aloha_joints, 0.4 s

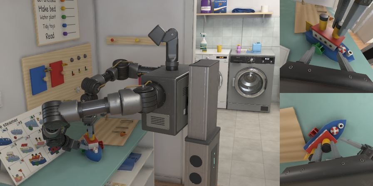R joints 98 -17 -107 70 -74 13 156, 495 98 121, 0 0 -100, -36 93 0, 27. L joints 86 41 -125 87 -9 41 -126, 525 160 69, -13 -84 -53, -99 15 0, 72. Torso joints 634. Base. Camera -526 1385 792, 46 -85 -26, -88 -48 -2
[1.496, 0.711, -2.179, 1.518, -0.156, 0.713, -2.191, 0.66, 1.706, -0.291, -1.868, 1.221, -1.295, 0.235, 2.731, 0.24, 0.634, 0.000, 0.000, 0.000]

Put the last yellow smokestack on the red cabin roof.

[1.497, 0.711, -2.179, 1.519, -0.156, 0.712, -2.191, 0.66, 1.706, -0.293, -1.874, 1.220, -1.289, 0.238, 2.700, 0.36, 0.634, 0.000, 0.000, 0.000]
